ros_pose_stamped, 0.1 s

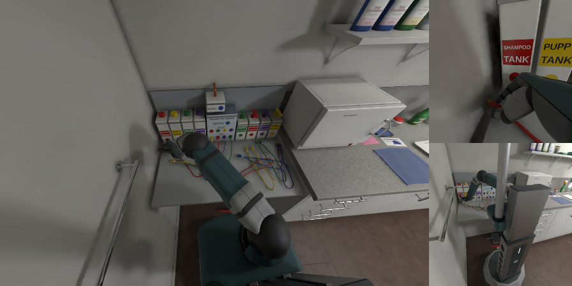R 692 414 862, 16 68 -72, 98 -20 4, 8, tips 19 29 125, 16 61 125, 6 44 74. Base. Head -10 49. Camera 16 160 1661, 64 -11 -76, -17 -99 0
pose: {position: {x: 0.6925, y: 0.4137, z: 0.8624}, orientation: {x: -0.713, y: -0.592, z: -0.301, w: 0.225}}
gripper: {position: 0.0083}
thumb: {thumb_x: 0.0188, thumb_y: 0.0288, thumb_z: 0.1248}
index: {index_x: 0.0158, index_y: 0.0606, index_z: 0.1252}
middle: {middle_x: 0.0063, middle_y: 0.0437, middle_z: 0.0741}
base: {forward: 0.0000, left: 0.0000, turn_left: 0.000}
head: {pan: -0.169, tilt: 0.861}

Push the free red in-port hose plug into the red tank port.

pose: {position: {x: 0.6922, y: 0.4130, z: 0.8595}, orientation: {x: -0.713, y: -0.592, z: -0.299, w: 0.226}}
gripper: {position: 0.0124}
thumb: {thumb_x: 0.0179, thumb_y: 0.0267, thumb_z: 0.1250}
index: {index_x: 0.0148, index_y: 0.0648, index_z: 0.1259}
middle: {middle_x: 0.0063, middle_y: 0.0437, middle_z: 0.0742}
head: {pan: -0.171, tilt: 0.861}
